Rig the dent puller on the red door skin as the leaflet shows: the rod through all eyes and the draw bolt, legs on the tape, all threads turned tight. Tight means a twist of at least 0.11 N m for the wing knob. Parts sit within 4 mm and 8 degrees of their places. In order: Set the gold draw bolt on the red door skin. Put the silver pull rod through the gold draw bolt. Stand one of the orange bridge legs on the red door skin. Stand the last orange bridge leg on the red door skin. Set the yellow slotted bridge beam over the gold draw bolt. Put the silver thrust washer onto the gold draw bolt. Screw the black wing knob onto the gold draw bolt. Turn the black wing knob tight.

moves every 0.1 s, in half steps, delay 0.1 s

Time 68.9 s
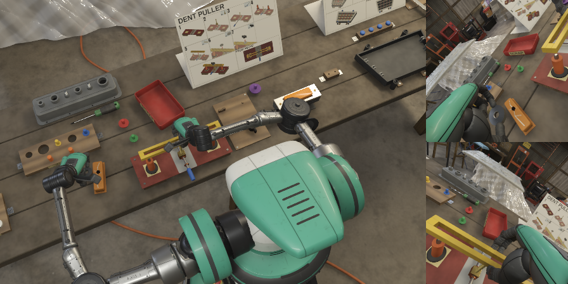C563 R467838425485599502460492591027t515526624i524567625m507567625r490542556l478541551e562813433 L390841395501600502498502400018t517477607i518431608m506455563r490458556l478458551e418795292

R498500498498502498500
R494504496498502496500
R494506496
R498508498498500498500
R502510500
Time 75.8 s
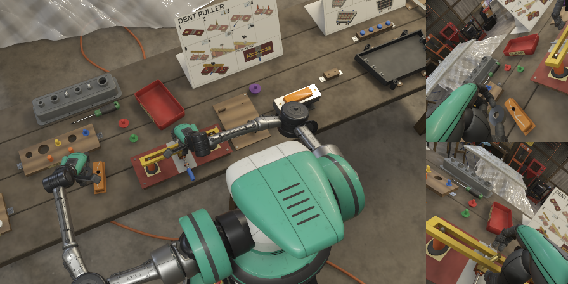C563 R466846425487599501459494591045t515516624i524577625m507577626r490541565l478539559e562817431 L390841395501600502498502400018t517477607i518431608m506455563r490457556l478458551e418795292

R500448498
R500458500
R500474502e494480502
R500488500
hold
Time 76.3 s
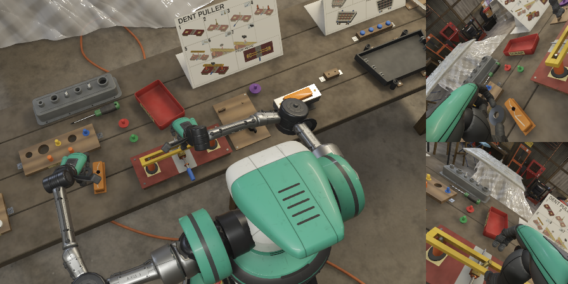C563 R466838424487599501459494591045t515516624i524577625m507577626r490541566l478539559e560812432 L390841395501600502498502400018t517477607i518431608m506455563r490457556l478458551e418795292

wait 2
Ri500502500m500499499
Rt500494501i498509501m499490495
Rt499483501i495519501m498477480
Rt500476500i494521500m499470462
Rt500477498i494520497m501478458
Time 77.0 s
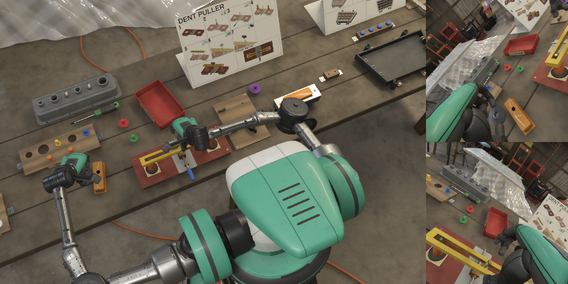C563 R466838424487599501459494591058t515501626i520595627m505553605r490541566l478539559e560812432 L390841395501600502498502400018t517477607i518431608m506455563r490457556l478458551e418795292

Ri495511497m501490470
Ri497505498
Rm500500495
hold
R506492504500498498500t500510501i500495501 L508492502500502500500
R516478508500492498500t500515502i500489502 L518476506500504500500
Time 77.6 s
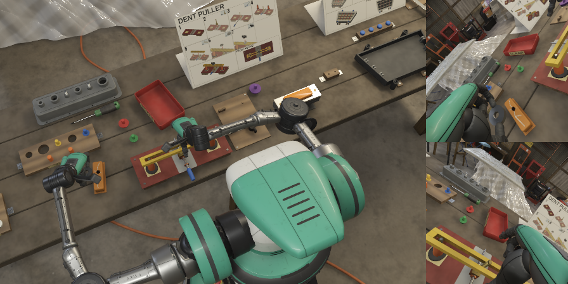C563 R466838424488599501459494591072t515488623i515605624m506544575r490541566l478539559e560812432 L390841395501600502498502400018t517477607i518431608m506455563r490457556l478458551e418795292

R532472516500484498500t500515501i500485501 L542468516500508500500
R552476524502472498500t500512500i500486500 L572470528500512500500
R568484532502464498500t500510500i500489500 L596480538500518500500
R574490536502460498500t500512500i500488500 L606486542500520500500
R572494536500460498500t500502500i500495500 L608492543500520500500
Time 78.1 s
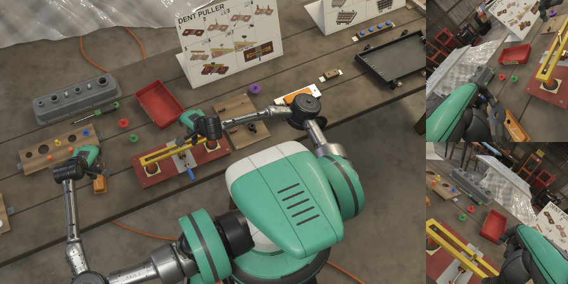C563 R479832431490599500438493579038t515511625i515584625m506544574r490541566l478539559e578812437 L408835402501600502486502401018t517477607i518431608m506455563r490457556l478458551e417796295

R570496536500460496500t500506500i500495500m500500499r500500499 L606496542500520500500
R572496534500460496500t500499500m500499500r500499500e600496496 L606498542500520498500
R572496534502460496500t500503500i500495500e598494492 L606500542500520498500
R572498536502460498500t500503500i500495500e594498484 L608500543502520500500
R572502536500460498500t500504500e586498480 L608502543502520500500
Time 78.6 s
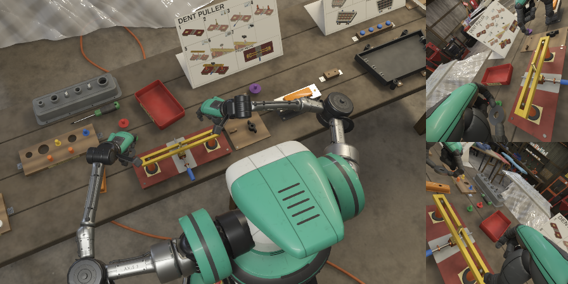C563 R495832439493600499417494556032t515514625i515577625m506543574r490540566l478539559e602812436 L432835411502600501471502404018t517477607i518431608m506455563r490457556l478458551e414800307

R572502536500460496500t500504500 L606504542500520500500e492508568
R572506536502460496500t500505499i500495499 L606510542500520498500
R572510536502460496500t501512498i501487498m500500497r500500498l501500498 L602514540502518500500
R572516534500460498500t500502500i500498500m500501500r500501500l500500501 L596528538500518500500
R572524534500460498500t499498501i499504501 L574536528500514500500
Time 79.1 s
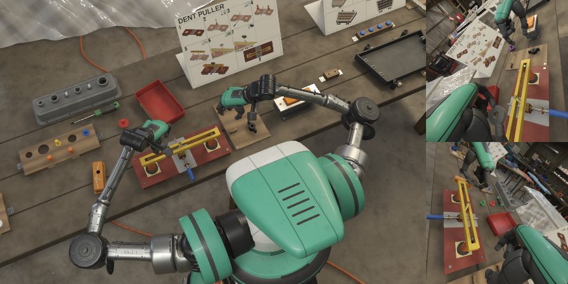C563 R513833448496600499403496524017t516524624i516567624m506543573r490540565l479539558e620811429 L459837422502600502456502410018t517477607i518431608m506455563r490457556l478458551e413803326

R572536534502460496500t499495501r500500501 L542540516
R568554534502460496500m500500501 L516532506502502498500
R562574528502464496500i500501500 L504516500
R548592522500472498500 Lt501490496
R530600514500482498500
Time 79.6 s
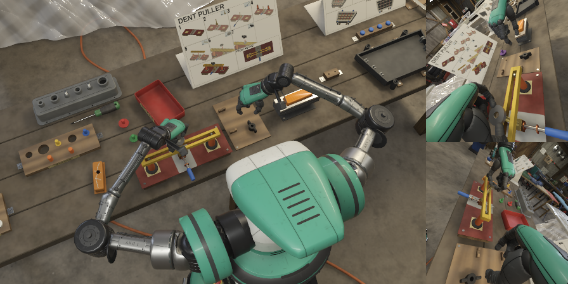C563 R530846456499600499400499492024t515520625i515574626m506544574r490540566l478539560e628814423 L467844425503600502451503413018t517477607i518431608m506455563r490457556l478458551e414806329

R514592508
R504570502
R500544498
hold
R500504498
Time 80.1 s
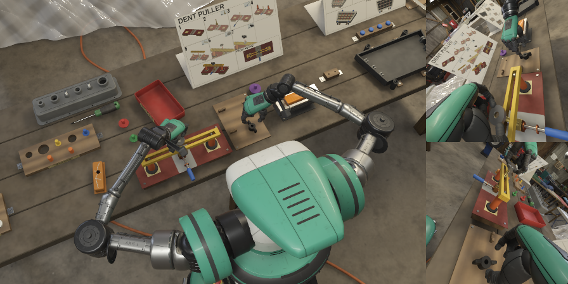C563 R533864458499600499401499487024t515520625i515574626m506544574r490540566l478539560e629819422 L467844425503600502451503413018t518477607i518431608m506455563r490457556l478458551e414806329

L500500500
hold
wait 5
R498518502502500500500e500498500 L500502498500500504500
R498536504502502498500 L502506496502500506500
R498544502502502498500 L502508498
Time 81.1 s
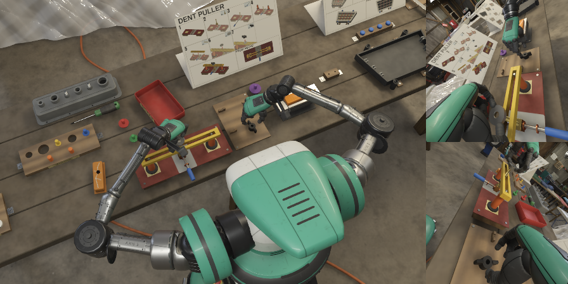C563 R532867458500600500401500487024t515520625i515574626m506544574r490540566l478539560e628819422 L466845425501600502451502413018t518477607i518431608m506455563r490457556l478458551e414806329

R500538500 L500510498
R500522498 L500510500
L500510498
R500500500
L500502500
